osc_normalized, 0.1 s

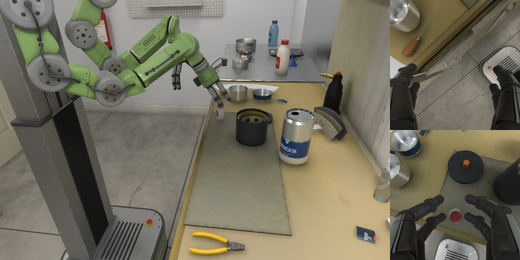R 538 140 91, 50 16 -85, 29 -96 0, 35, tips 18 -26 146, 18 25 146, -18 25 146, -18 -25 146. L 369 337 87, 31 -12 -94, -67 -73 -12, 126, tips 18 74 147, 18 -74 147, -18 -74 147, -18 74 147. Base. Camera 608 -850 531, -16 85 -50, 99 16 -4

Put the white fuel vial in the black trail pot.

[-0.001, -0.002, -0.013, 0.000, 0.000, 0.000, 0.76, 0.000, 0.021, 0.000, 0.000, -0.018, 0.000, 0.000, -0.018, 0.000, 0.000, 0.015, 0.000, 0.000, 0.000, 0.000, 0.000, 0.000, 0.000, -1.00, 0.000, 0.000, 0.000, 0.000, 0.000, 0.000, 0.000, 0.000, 0.000, 0.000, 0.000, 0.000, 0.000, 0.000, 0.000]
